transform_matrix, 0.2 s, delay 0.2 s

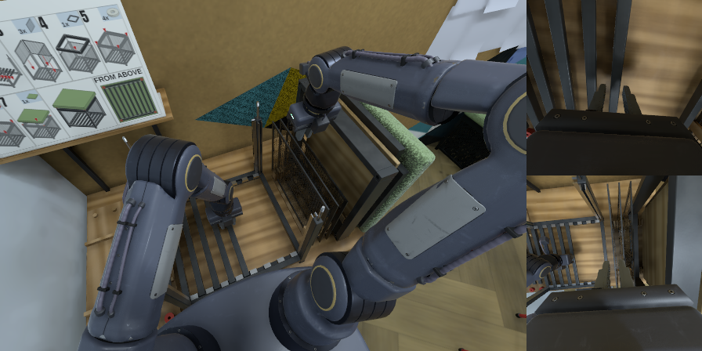R 427 -306 416, 26 -2 -97, 0 -100 2, 16. L 421 -48 71, 0 0 -100, 0 -100 0, 30. Base. Camera 40 -30 881, 53 -22 -82, -38 -92 0
right matrix: 0.967 -0.002 0.256 0.427 0.002 -1.000 -0.016 -0.306 0.256 0.016 -0.967 0.416; gripper: 0.016
left matrix: 1.000 0.002 0.003 0.421 0.002 -1.000 0.000 -0.048 0.003 0.000 -1.000 0.071; gripper: 0.030
base: 0.000 0.000 0.000

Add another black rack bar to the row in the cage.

right matrix: 0.967 -0.002 0.254 0.427 0.002 -1.000 -0.017 -0.306 0.254 0.017 -0.967 0.416
left matrix: 1.000 0.003 0.000 0.426 0.003 -1.000 0.000 0.022 0.000 0.000 -1.000 0.109
